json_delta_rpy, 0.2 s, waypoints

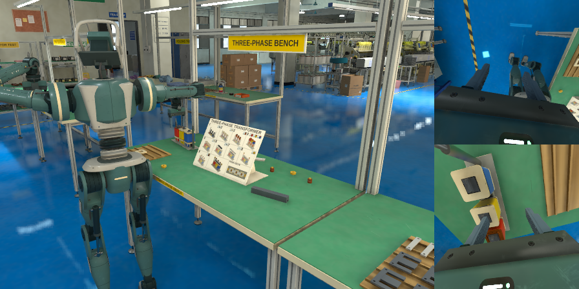R 368 -527 951, 1 0 -100, -5 100 0, 78. L 318 289 1187, 0 0 -100, 0 -100 0, 71. Base. Camera -1655 348 1506, 82 -48 -30, -51 -86 0

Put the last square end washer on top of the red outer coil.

{"right": {"position": {"x": -9.4, "y": 51.0, "z": -12.4}, "rotation": {"roll": 0.2, "pitch": 0.4, "yaw": 1.2}}, "left": {"position": {"x": 0.0, "y": 0.0, "z": 0.1}}, "base": {"forward": 0.2, "left": 0.0, "turn_left": 0.0}}
